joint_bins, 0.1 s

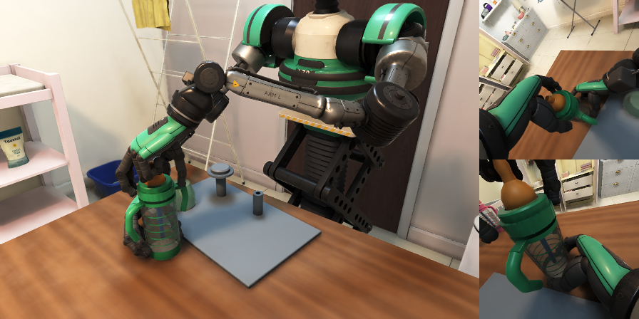R joints 53 11 -48 59 -116 30 -145, 658 64 22, 0 79 -62, 100 0 0, 59, tips 16 9 124, 24 83 125, 6 83 125, -10 43 56, -22 42 51. L joints 75 24 -55 74 56 -71 12, 655 70 156, -1 -2 -100, -88 47 0, 73, tips 15 -3 125, 24 -91 125, 6 -91 126, -10 -41 61, -21 -40 55. Torso joints 239. Base. Camera 920 578 461, -62 -66 -42, -73 69 -1

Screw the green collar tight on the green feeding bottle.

128 128 128 128 128 128 128 117 128 128 128 128 128 128 128 128 128 128 128 128 128 128 128 130 119 124 126 105 108 173 195 128 128 128 128 128 128 128 128 128 128 128 128 128 128 128 128 128 128 128
